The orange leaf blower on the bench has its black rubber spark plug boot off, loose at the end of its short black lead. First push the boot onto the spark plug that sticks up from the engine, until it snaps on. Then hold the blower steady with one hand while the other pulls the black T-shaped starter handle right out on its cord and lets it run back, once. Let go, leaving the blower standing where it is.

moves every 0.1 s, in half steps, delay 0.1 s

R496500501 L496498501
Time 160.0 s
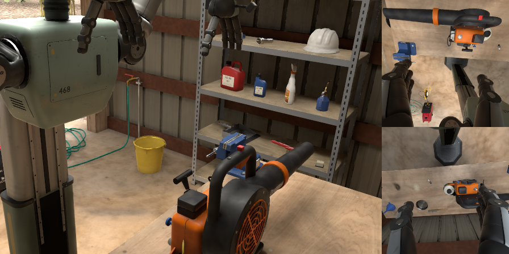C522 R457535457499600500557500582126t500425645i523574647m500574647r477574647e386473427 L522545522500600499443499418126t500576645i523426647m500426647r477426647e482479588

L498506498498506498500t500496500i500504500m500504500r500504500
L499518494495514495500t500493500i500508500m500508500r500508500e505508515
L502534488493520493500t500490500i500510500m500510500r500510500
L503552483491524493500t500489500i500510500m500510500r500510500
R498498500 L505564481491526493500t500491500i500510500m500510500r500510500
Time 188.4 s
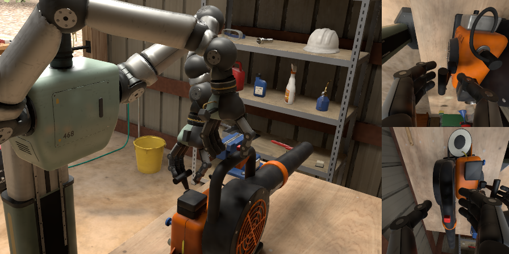C522 R527597460517598494419517556056t500462645i523536647m500536647r477536647e435517449 L504632493487596476583497444045t500534645i523472646m500471647r477470646e514533581

R484442490 L505434532t500508500
R475444482 L507434539t500504500i500495500
R463450474 L507438543502500500500t500500499
R455458471e466482481 L508438547t500498500e474508551
R453464471e469486475 L507442545
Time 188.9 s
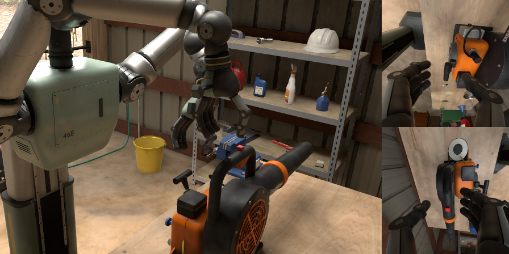C522 R522582456517598494419517556060t500460645i523538647m500538647r477538646e429512450 L507614504487596475583497444062t500543645i523462647m500462646r477462646e506532596

R457472475e474490476 L507450541t500497500
R466476479e479492483 L506458534t500498500
R473482482e488496488 L502468526
R480488487e494500489 L501478518
R487492492e499502492 L500486510
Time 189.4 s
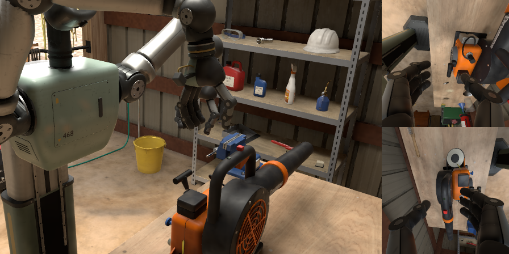C522 R513576450517598495419517556060t500460645i523538647m500538647r477538646e421509444 L508602513487596475583497444060t500540645i523462647m500462646r477462646e500534606

R491496495
hold
hold
hold
hold
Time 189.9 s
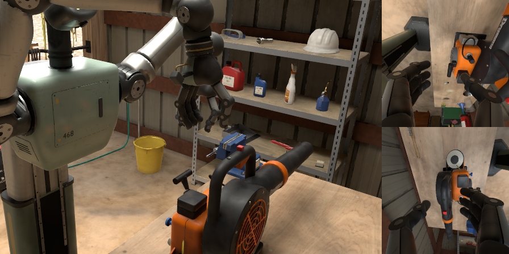C522 R512575450517598495419517556060t500460645i523538647m500538647r477538646e420509443 L509601514487596476583497444060t500540645i523462647m500462646r477462646e499534607

hold
hold
hold
hold
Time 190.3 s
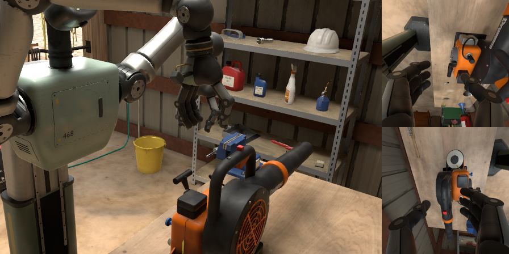C522 R512575450517598494419517556060t500460645i523538647m500538647r477538646e420509443 L509601514487596476583497444060t500540645i523462647m500462646r477462646e499534607

hold
hold
L496498499
done
